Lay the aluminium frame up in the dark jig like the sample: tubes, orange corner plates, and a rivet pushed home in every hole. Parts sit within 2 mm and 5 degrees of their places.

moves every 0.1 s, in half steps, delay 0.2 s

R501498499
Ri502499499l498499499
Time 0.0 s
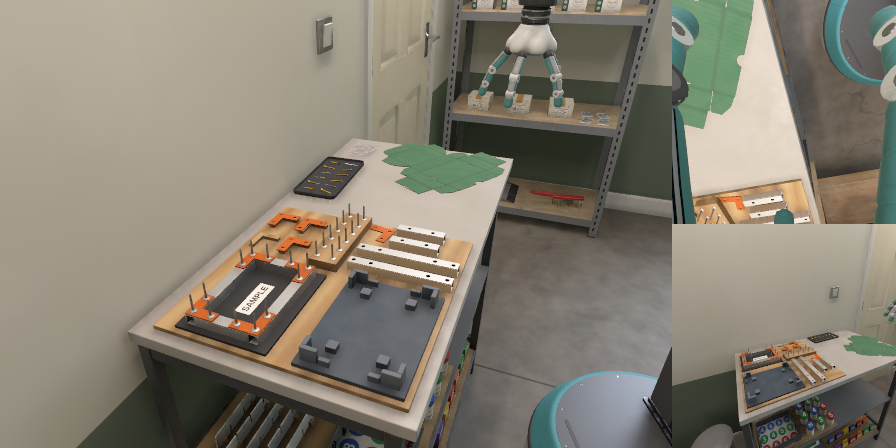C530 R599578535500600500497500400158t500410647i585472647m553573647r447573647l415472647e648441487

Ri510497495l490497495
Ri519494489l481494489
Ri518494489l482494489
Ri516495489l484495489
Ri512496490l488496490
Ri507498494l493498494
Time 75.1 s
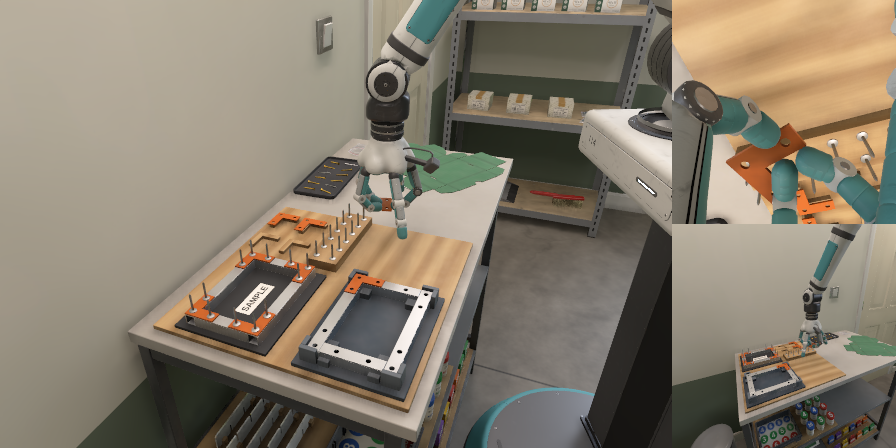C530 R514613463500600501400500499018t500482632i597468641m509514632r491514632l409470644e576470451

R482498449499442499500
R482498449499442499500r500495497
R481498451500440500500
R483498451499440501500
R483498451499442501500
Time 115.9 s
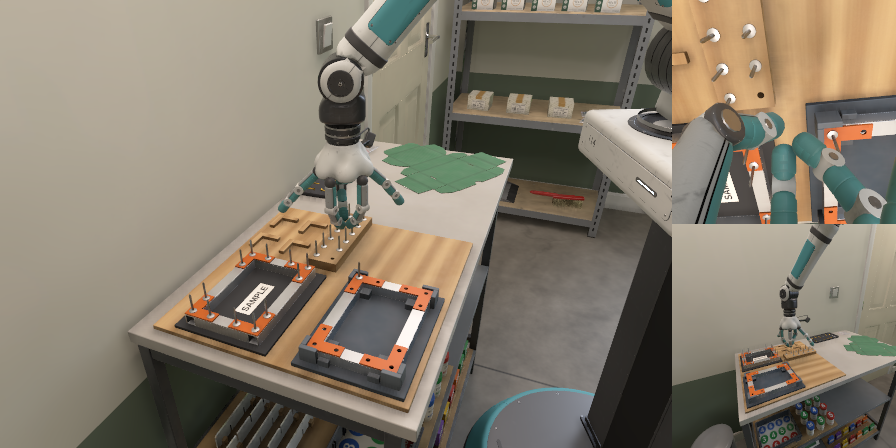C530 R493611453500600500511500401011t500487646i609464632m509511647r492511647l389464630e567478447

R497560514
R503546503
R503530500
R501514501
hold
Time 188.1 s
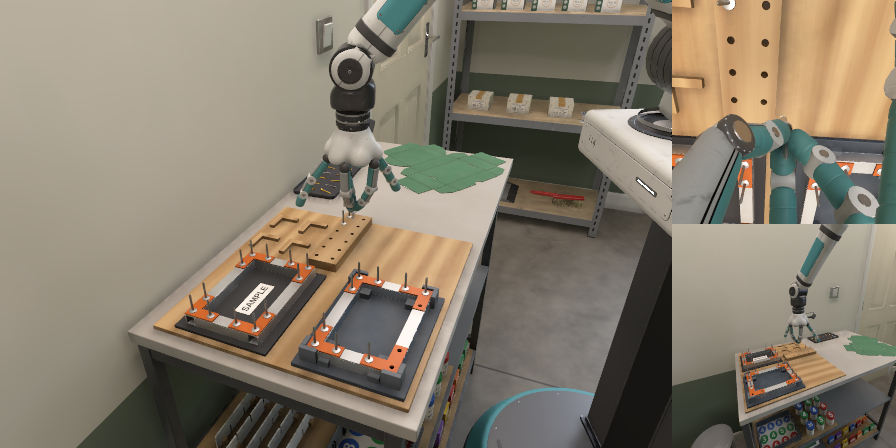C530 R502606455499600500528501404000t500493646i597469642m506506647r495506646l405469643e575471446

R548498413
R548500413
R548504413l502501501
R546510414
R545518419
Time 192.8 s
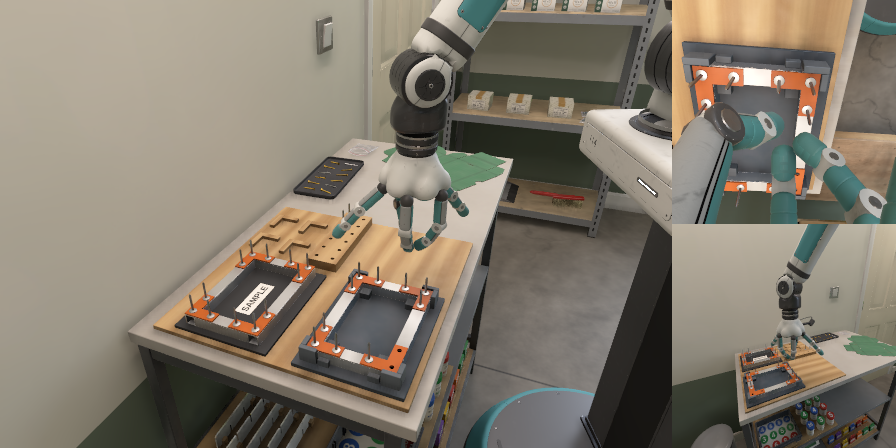C530 R519603425500600499528500404012t500486646i611464630m508511647r492511647l389464631e586464435

R462498597
R462498597
R464498598
R461498598
R462498597
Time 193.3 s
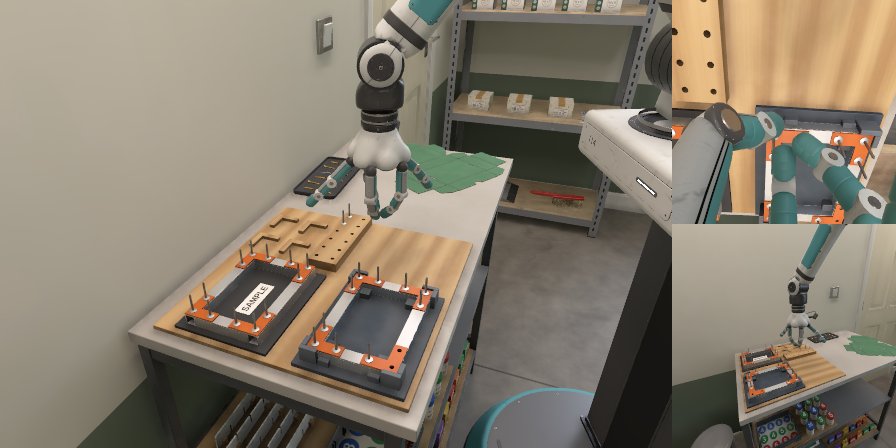C530 R508603451500600499528499404012t500486646i612464629m508511647r492511647l387464630e579468446

R462502597
R462514594
R465528588
R473554568
R484572546
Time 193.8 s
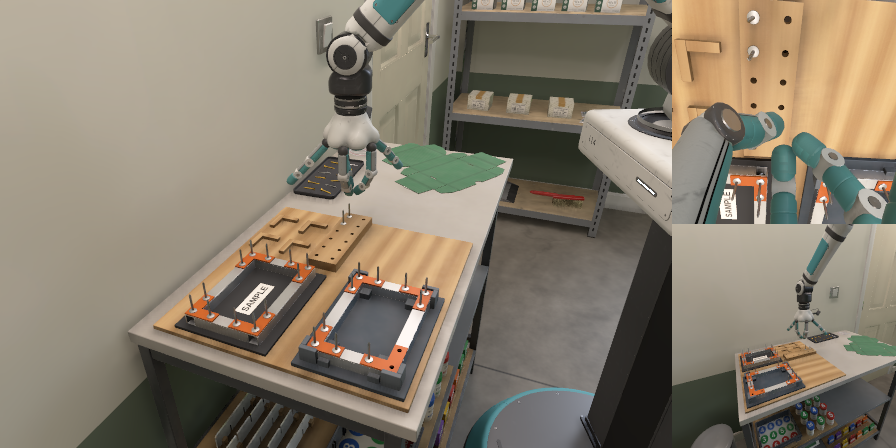C530 R497606477500600499528499404012t500486646i612464629m508511647r492511647l387464630e571476458

R493574524i501500500
R499566507
R503548500
R503530500
R503514500
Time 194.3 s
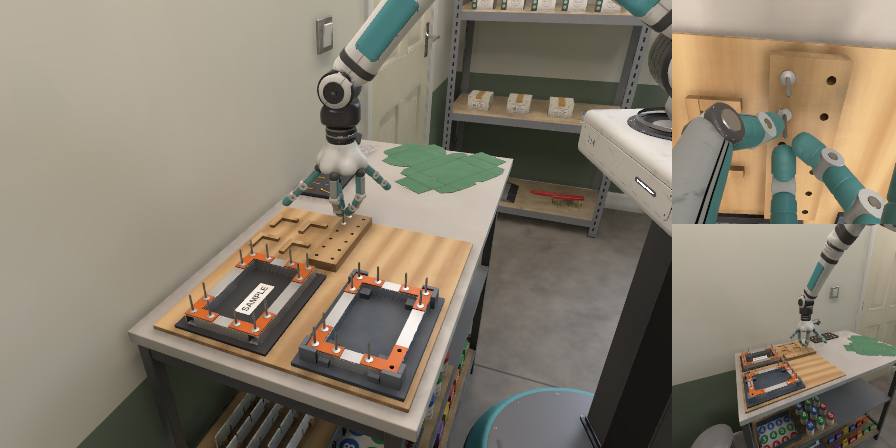C530 R494624484500600500528500404012t500486646i613464629m508511647r492511647l387464630e561488463

hold
hold
hold
R500498500t500503501m498497500r502497500
R499498501t500504501m497496500r503496500
Rt500505500m497496500r503496500
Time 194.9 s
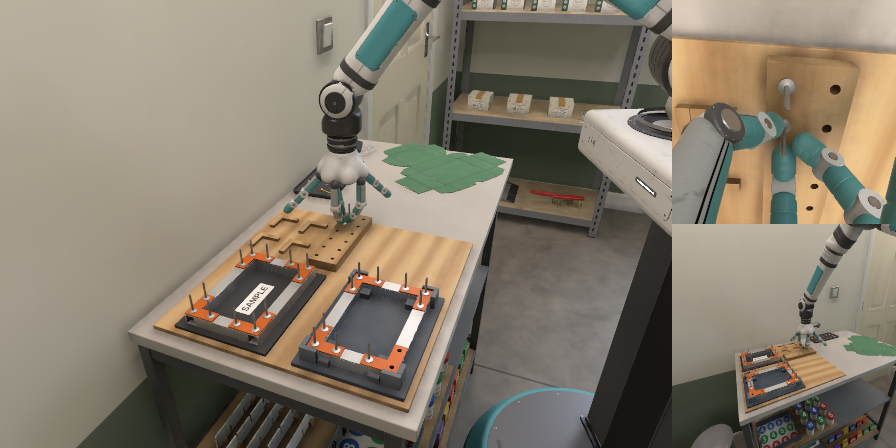C530 R494626484500600500528500404011t500487646i613464629m508511647r492511647l387464630e561489463

Rt500506500m496495500r504495500
Rt500506500m495494502r505494502
Rt500502499m495495501r505495501
Rt500504496i498500502m496495494r504496494l501500501
Rt500506495i494501505m495492490r505494491l505501504
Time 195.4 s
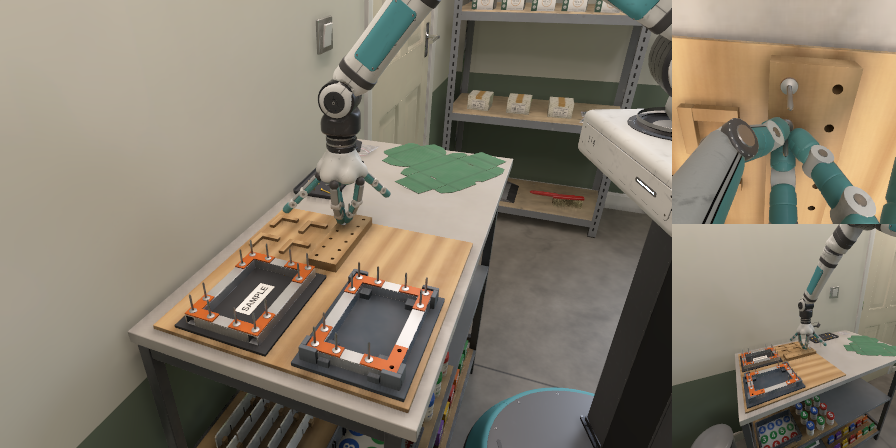C530 R494626484500600500528500404001t500493648i613464629m506508652r494507651l387464630e561489463

Rt500506496i494502505m497495492r503497493l507502506
R501496501i494502505m497496495r502498496
R501486501i494502505r502498498l506502505
R503476500t500504498i494502505l506502505
R503460500i494502505l506502504
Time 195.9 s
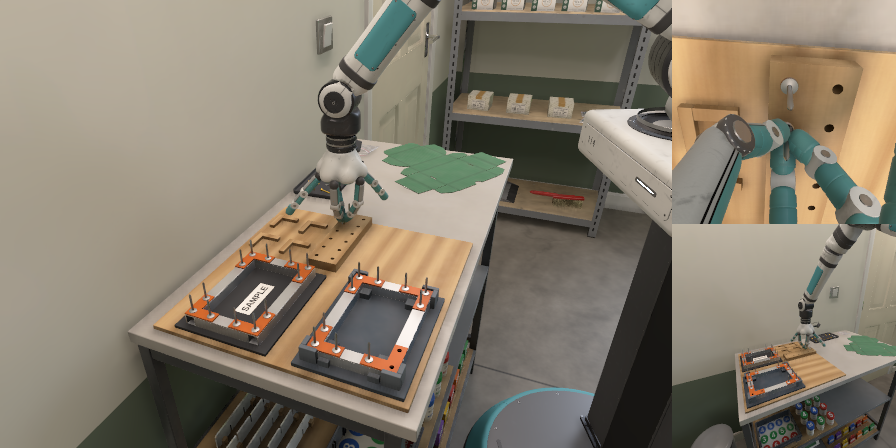C530 R494625484500600500528500404000t500493646i606466635m506507647r495506646l394466636e561488463

R503450494i496501503l503501502
R508450469500502500500i499500501
R513458440i501500499m496494496l502501501
R518476415500504500500
R522492402500506500500
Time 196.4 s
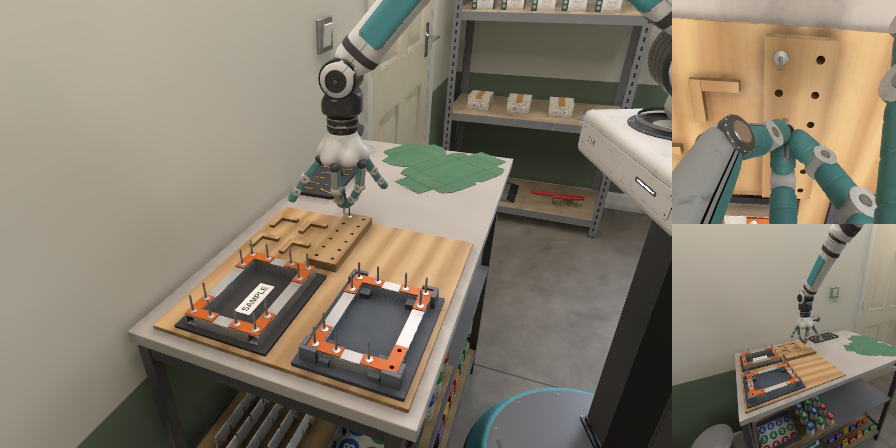C530 R495614477500600500527500404000t500493646i600467640m506507647r495506646l400468640e567480458

R523498395499506499500i498500501l503501502
R523498395499506499500
R523498395i496501502l503501502
R523498395500504500500i496501502m497494496r501498499
R522498396500506500500i497502502m497493496
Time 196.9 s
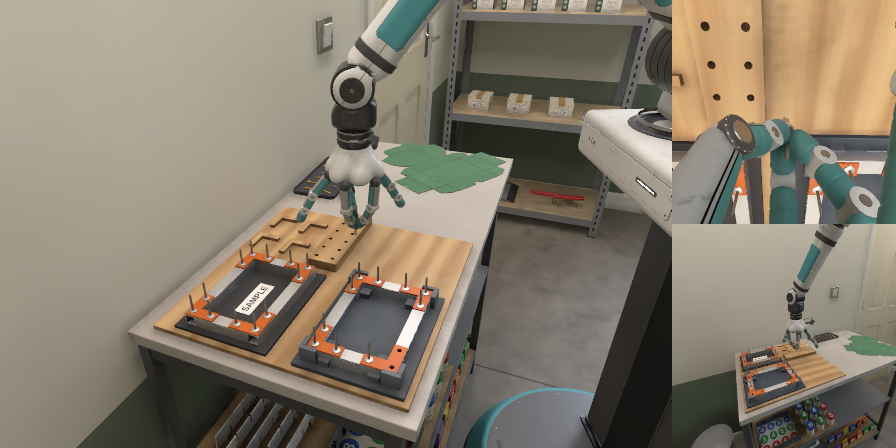C530 R501613449500600500522500402000t500493646i599467640m506507647r495506646l404469642e570475445

R522500396499506499500i496502502m497494496
R522498396497506500500m496494496r502497498
R525498396t500505497i496501502l501500500
R525498396499504501500m496493496
R522500396500506500500i497501502m496493495l502500501
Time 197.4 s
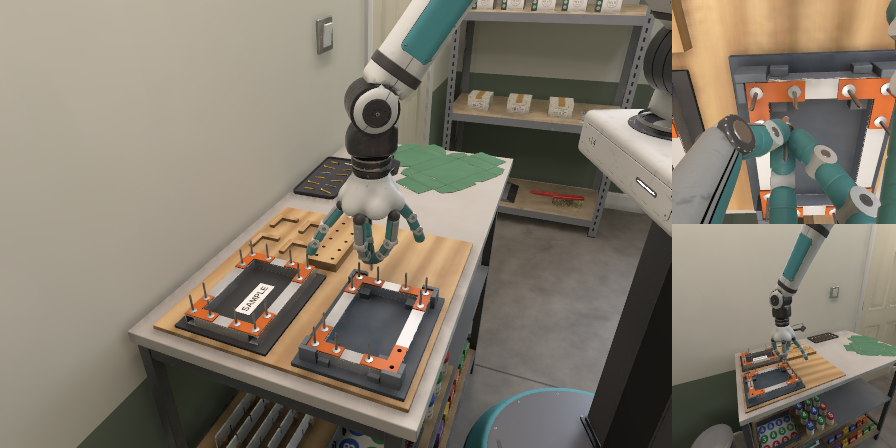C530 R507613419500600500517500401000t500493646i594470643m506506647r495506647l405469643e573474432

R521500398499506499500t500506497i497501501m495492495r503496498l504501502
R522504402499504499500i497501501
R520506416497504500500
R517510433499504501500r503496497l502501501
R512512456
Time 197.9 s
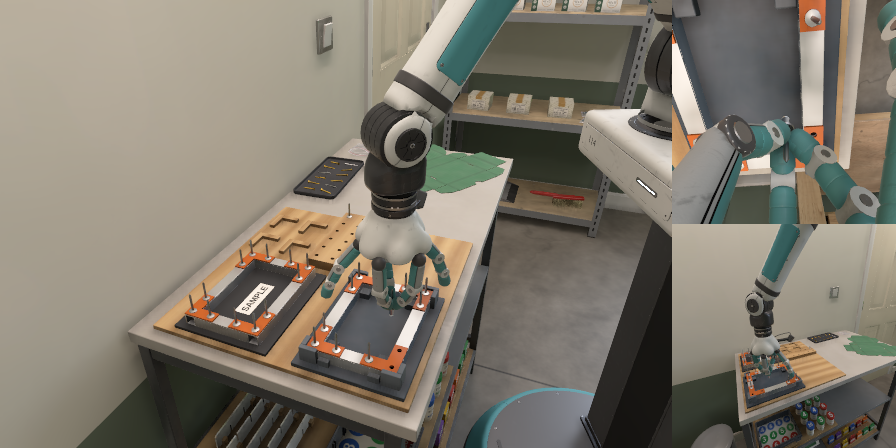C530 R512615392500600501512501401000t500493646i589471645m506506647r495506647l409470645e574475419

R508514474
R504508490
hold
hold
hold
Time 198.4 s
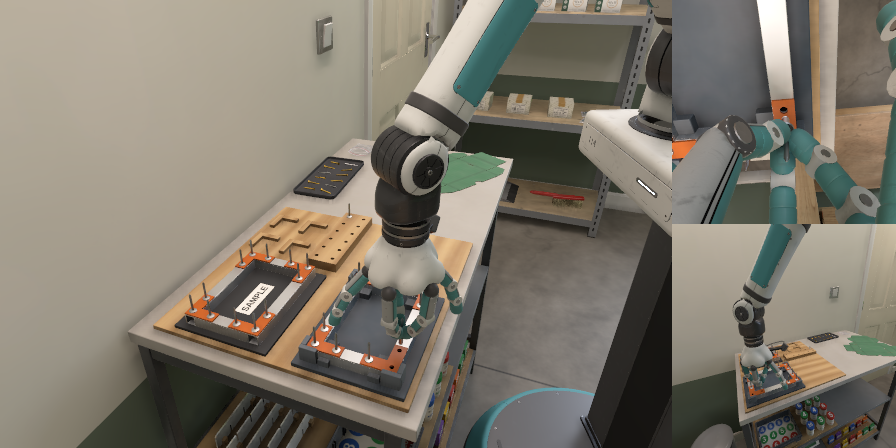C530 R514617385500600500511500401000t500493646i589471645m506506647r495505647l410471645e574478414

hold
hold
R501498504
Rt501506496m495492494r502497498l501500500
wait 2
R501500501
R501502501
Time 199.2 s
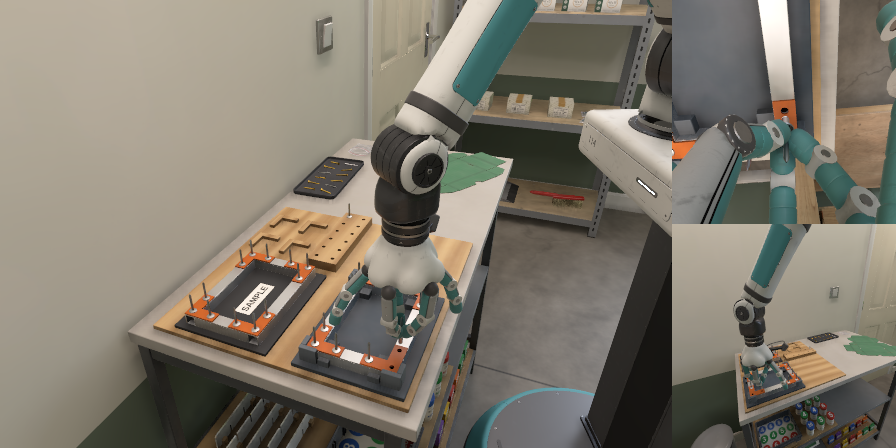C530 R514617385500600500511500401000t500493646i589471645m506506647r495506647l411471645e574478415

R500506503
R500506503
R501508501
R501508501
R501508501
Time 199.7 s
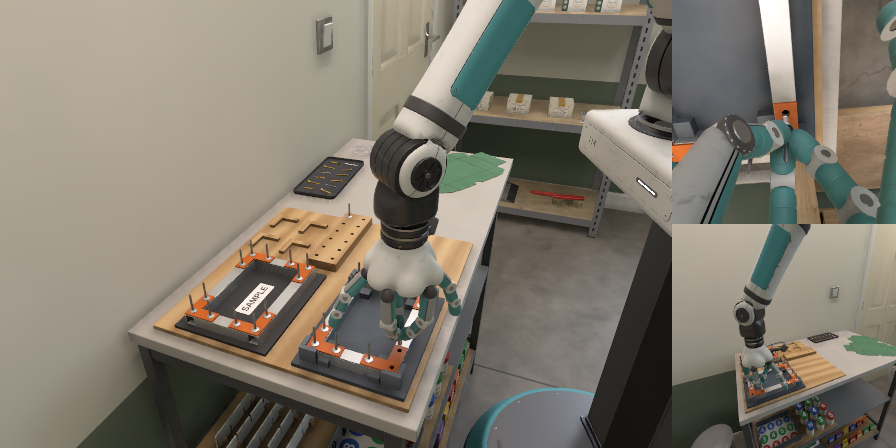C530 R513619385500600500511500401000t500493646i589471645m506506647r495506647l411471645e573479414

R501508501
R501510501
R503508503
R503508503
R503508503
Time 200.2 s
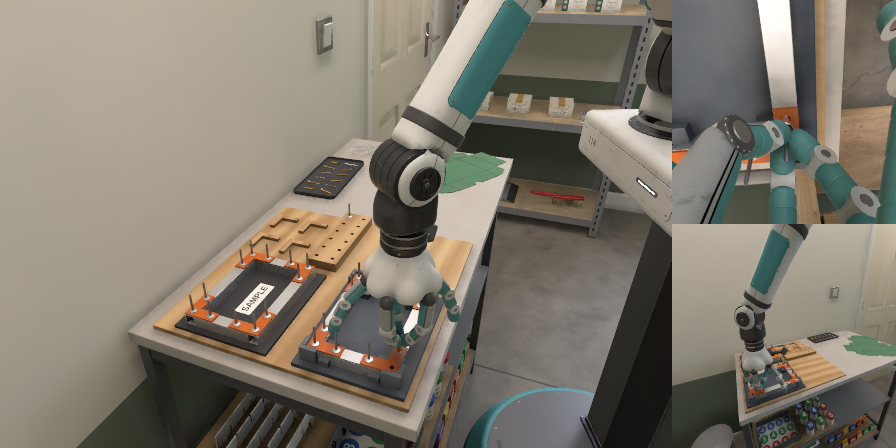C530 R513622385500600500511500401000t500493646i589471645m506506647r495506647l411471645e571480413

R501508501
R501508501
R501506501
hold
Rt501506497m494492495
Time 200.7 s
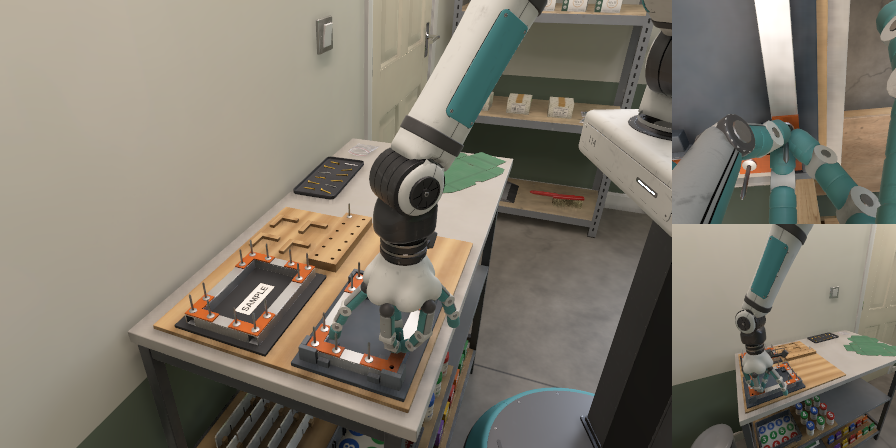C530 R513625385500600500511500401000t500493646i589471645m506506647r495506647l411471645e570482413

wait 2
Rt501503498m497496497r501499499
R501496501t500500499m500500499r501500500
Rt500499500m501500500r500501500
Rm501500500r499501500
Rt500499500m500500499
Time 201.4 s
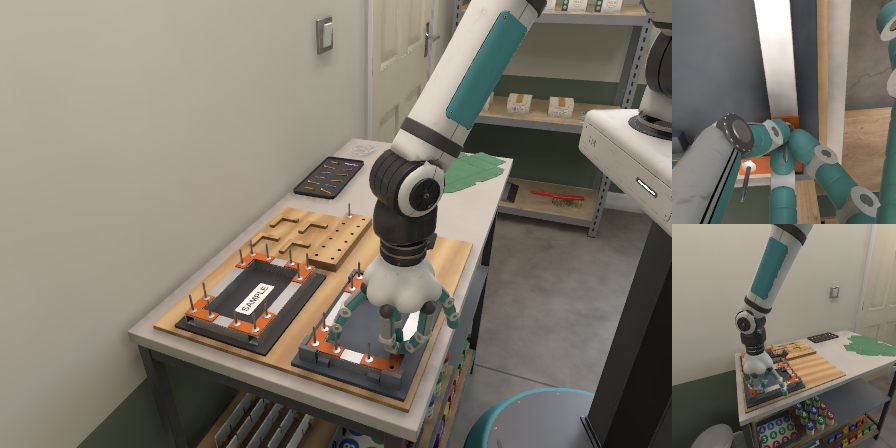C530 R513625385500600500511500401002t500492646i589471645m507507647r495507647l411471645e570482413

R503496503t500499500i502499499m500501500r499501500l498499499
R503484503t500495500m502504499r497503500
R501466501t500496500
R500444503i509497495m501503500r498503500l491497495
R502428510i512496493l487496492
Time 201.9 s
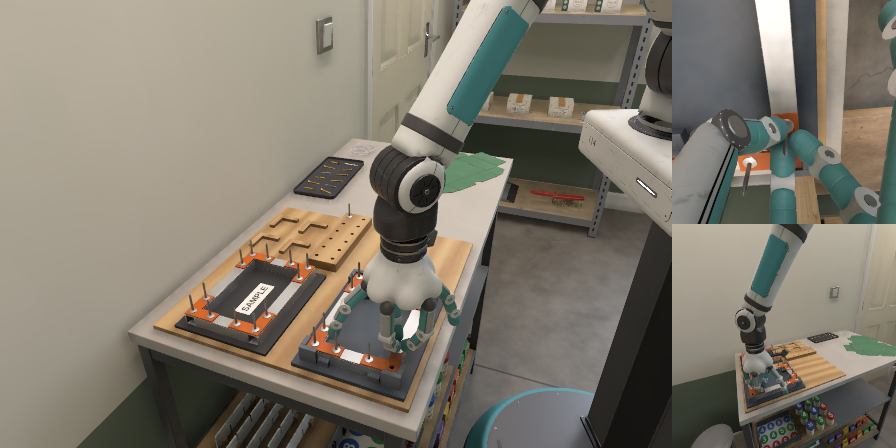C530 R513621385500600500511500401008t500488646i591470644m508510646r492509647l410470644e572480414

R498430537t500499501i513496492r500502500l487496492
R493444565i511497492l488496492
R488468588i509497493l491497493
R486488601i507498495m499500500l492498494
R486498604l494498495
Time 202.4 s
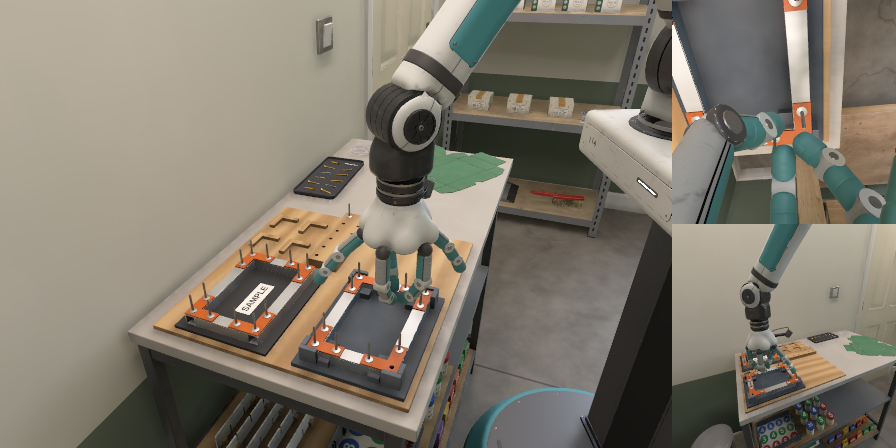C530 R511606397500600500511500401012t500486647i606466634m509511647r492511647l393465634e578471423

R486498604500502500500i504499497
R486498604
R488498605
R488498605
R486498606
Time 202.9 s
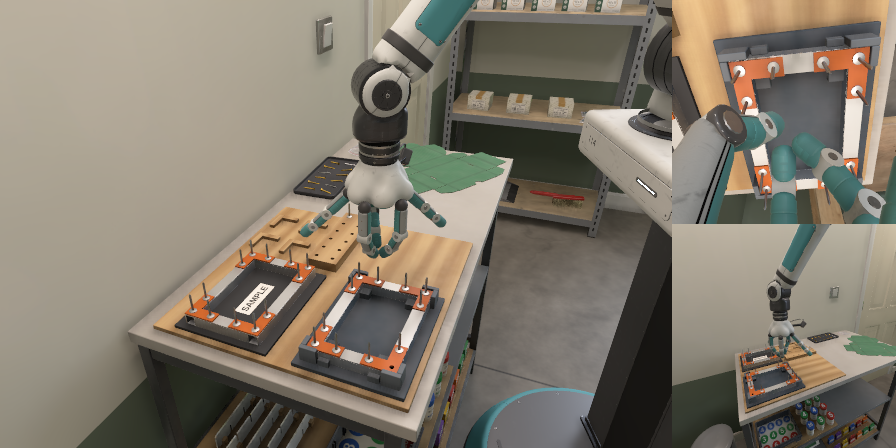C530 R507606426500600499510499401012t500486647i613464629m508511647r492511647l387463629e577470435

R485500605
R486500604
R486498604
R488498605
R486498604
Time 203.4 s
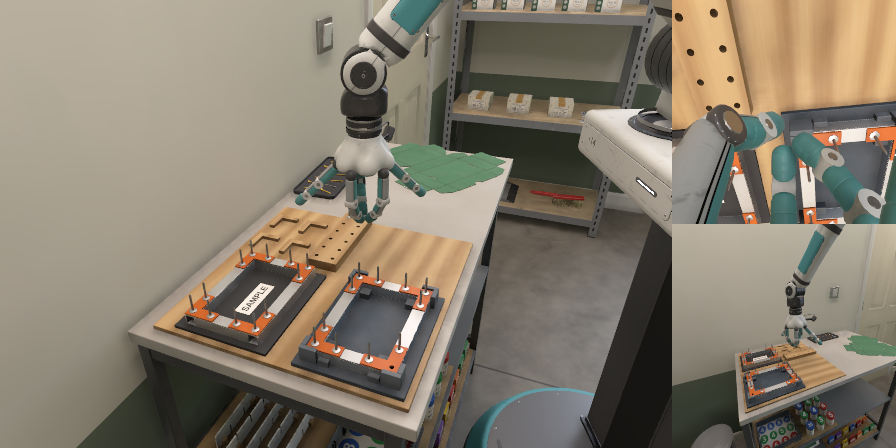C530 R503606454500600499510499401012t500486647i613464629m508511647r492511647l387463629e575471448

R486500604
R486506604
R488516599
R489538584
R493560562
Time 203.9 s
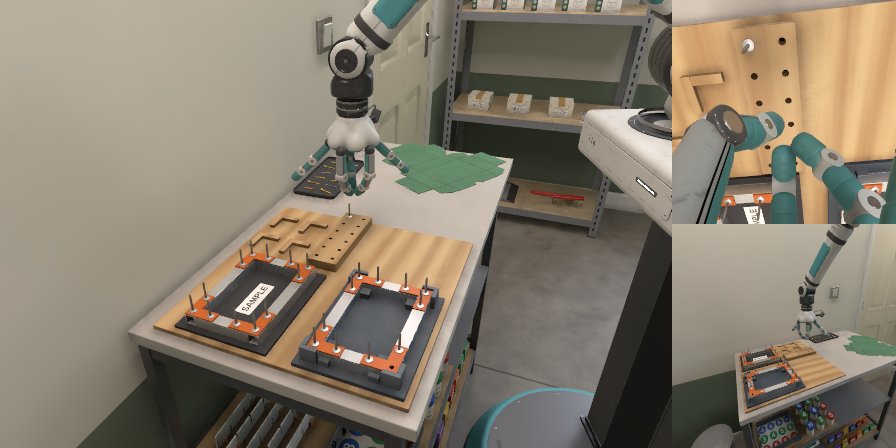C530 R499608482500600499510499401012t500486647i613464629m508511647r492511647l387463629e571477460

R496568535
R500562511
R501546501
R503532500
R503516500
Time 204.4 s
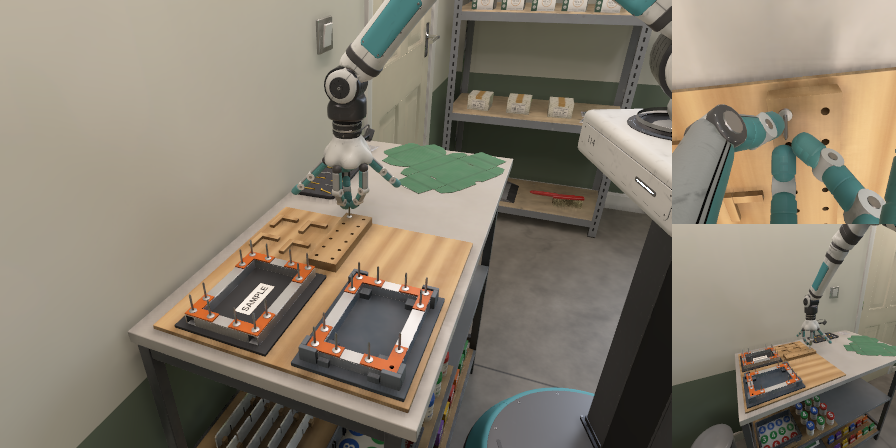C530 R497624491500600500510500401012t500486647i613464629m508511647r492511647l387463629e563487467

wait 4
R501498499
hold
R501498499
hold
hold
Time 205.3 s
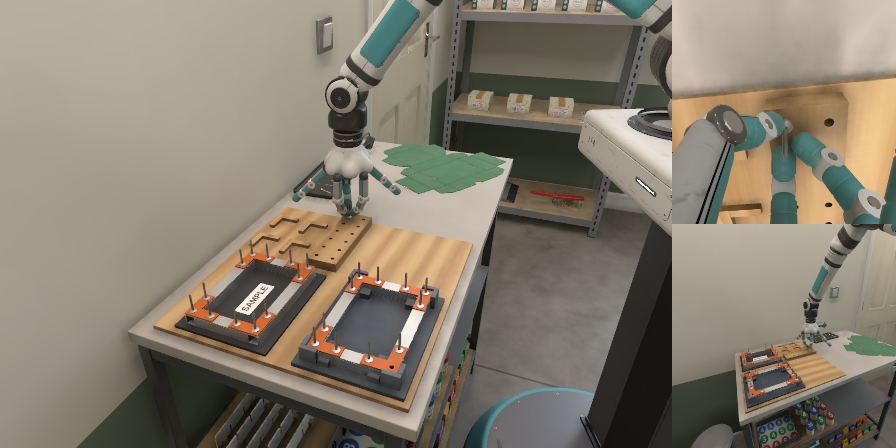C530 R497626491500600500510500401012t500486647i613464629m508511647r492511647l387463629e562489467

Rt500502500m499498500r501499500
Rt500506500m497496500r503496500
Rm497495500
Rt500506500m496495500r503496500
R503496500t500505500m495494502r505495501
R503488500t500501499r505494501
R503478500t500503497m496496495r503496498
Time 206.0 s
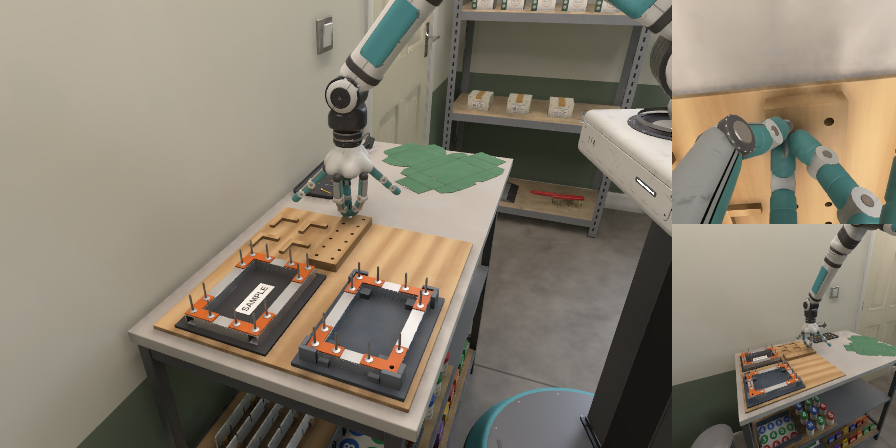C530 R497626491500600500510500401003t500492647i613464629m507508648r493508648l387463629e562488467

R501464499t500507495i497501503m494492491r504495494l503501503
R503450494t500509495i493502506l507502506
R504442479i493502506m496495494l507503506
R506440459i493502506m495493495r504496496l507502506
R510452432t500506497i494502505r504495496l506502505
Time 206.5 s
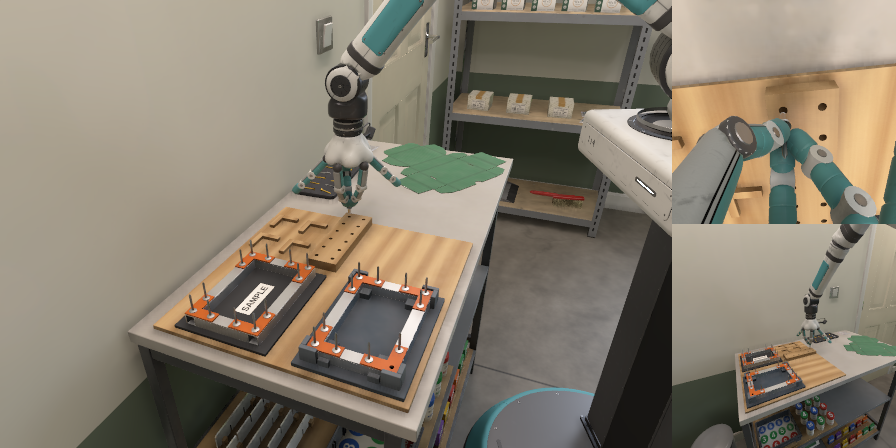C530 R498617490500600500510500401000t500494646i609465633m505507648r494507647l391464633e567482464

R511468411i494502505r504494496l506502505
R512484401m495491494
R512494398
R514498396r504494496
R514500396
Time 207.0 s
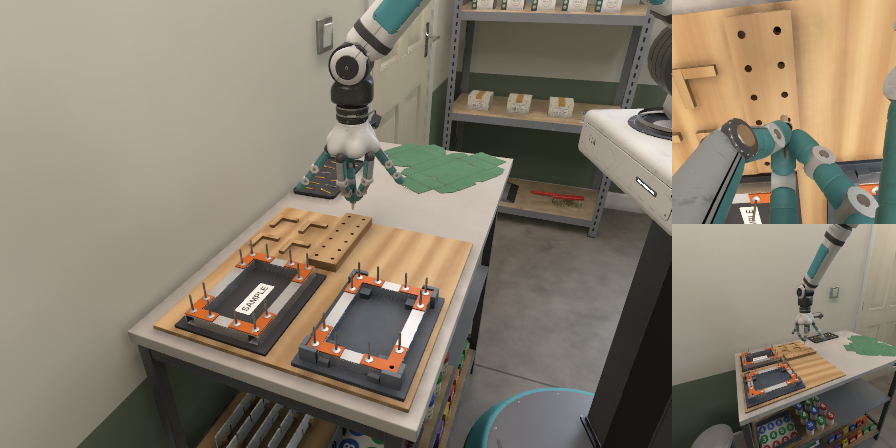C530 R500609471500600500510500401000t500494646i601467639m506507648r494507647l399467639e571475455

R514498396
R514498396
R515498398
R514498399
R514498399
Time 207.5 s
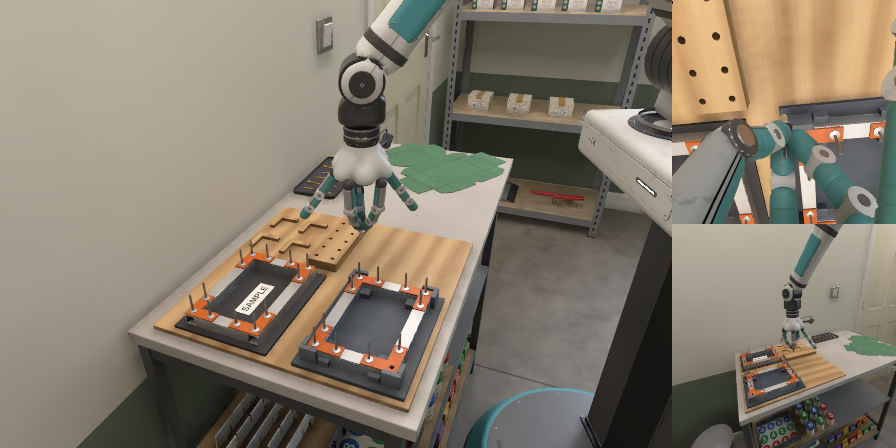C530 R503609439500600501510501401000t500494646i601467640m506506648r494507647l400467640e574472439

R514498399
R514498399
R514498399
R512500398
R514502399
